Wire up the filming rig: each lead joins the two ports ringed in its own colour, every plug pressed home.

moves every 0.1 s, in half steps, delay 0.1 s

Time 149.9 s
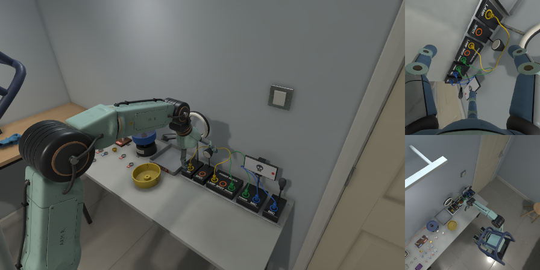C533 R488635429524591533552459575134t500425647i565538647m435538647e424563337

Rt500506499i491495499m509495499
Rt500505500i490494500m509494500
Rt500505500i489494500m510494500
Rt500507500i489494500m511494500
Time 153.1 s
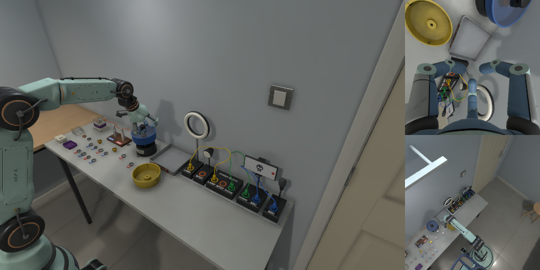C533 R429635477524591533552459575028t500478632i519511633m481511633e365563386

B503540500
B502539500
B502538500
B503538500
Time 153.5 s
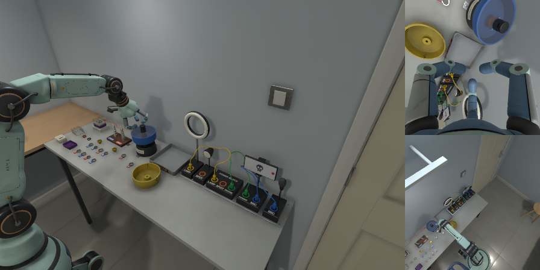C533 R415635488524591533552459575028t500478632i519511633m481511633e351563397

B503537500
B503535500
B502534500
B502532500
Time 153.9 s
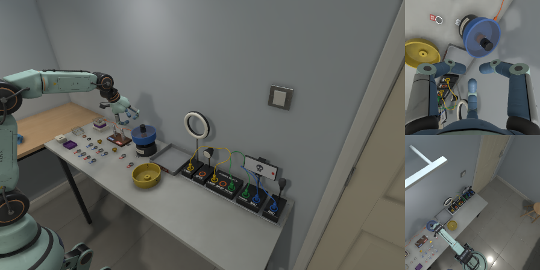C533 R403635499524591533552459575028t500478632i519511633m481511633e339563407

B502531500
B502530500
B502528500
B502527500
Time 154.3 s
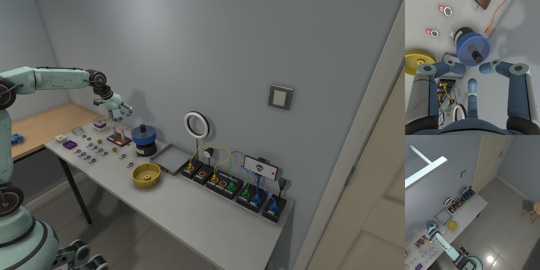C533 R391635508524591533552459575028t500478632i519511633m481511633e325563418

B502524500
B502522500
B502520500
B501518500
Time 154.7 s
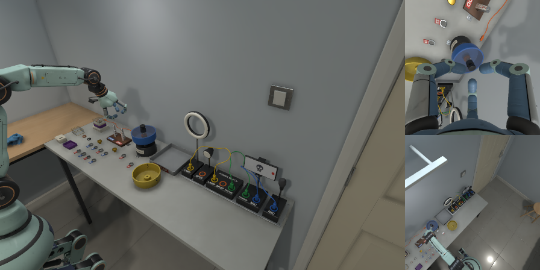C533 R383635514524591533552459575028t500478632i519511633m481511633e319563423

B501516500
B501514500
B501512500
B501510500
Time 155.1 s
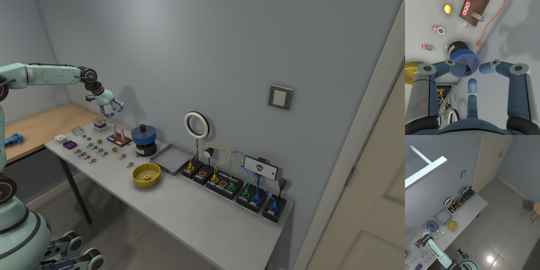C533 R378635519524591533552459575028t500478632i519511633m481511633e314563427

B500507500
B500504500
hold
hold
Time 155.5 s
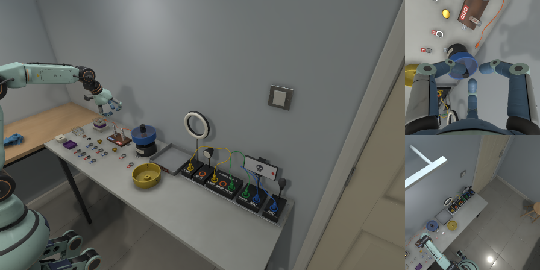C533 R375635521524591533552459575028t500478632i519511633m481511633e311563429

R509514511
R518532522
R526550535494500501500
R533562546487498505500
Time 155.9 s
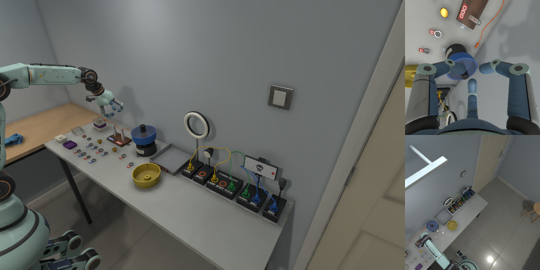C533 R378640524524591533552459575028t500478632i519511633m481511633e315566435

R540572555485498504500
R546580558483498504500
R545582560483496504500
R543584559484496502500
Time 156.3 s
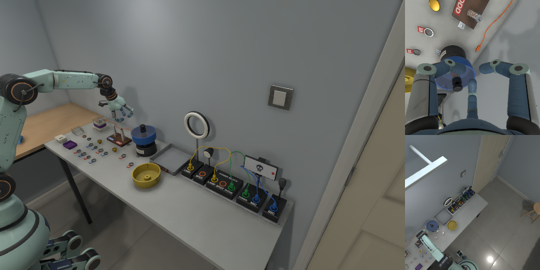C533 R387656535520596522553471580028t500478632i519511633m481511633e328581454

R542584557486498500500
R540584553490498499500
R535576542492498499500
R527566531
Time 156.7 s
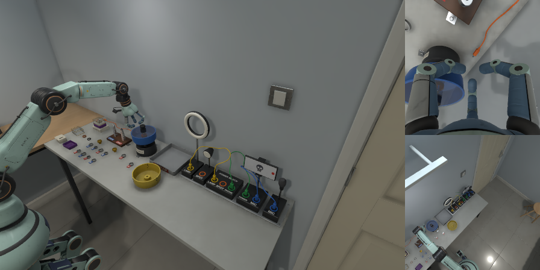C533 R396674547518598512551480584028t500478632i519511633m481511633e337602469

R518554520498500498500
R509536509500500498500
R504518504
hold
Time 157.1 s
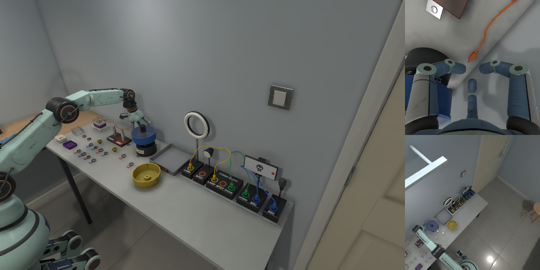C533 R399684550519598510551482584028t500478632i519511633m481511633e340609472

hold
hold
hold
R504516502
R507532505500502500500
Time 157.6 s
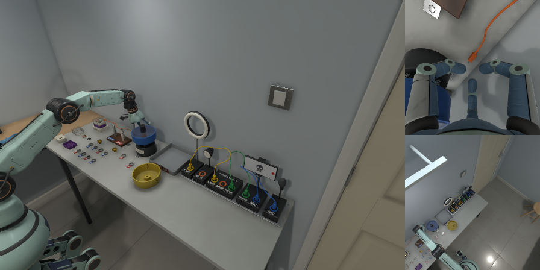C533 R399685551519598511551481584028t500478632i519511633m481511633e340610473

R509542507
R509546507500502500500
R509548507
R509548505500502500500
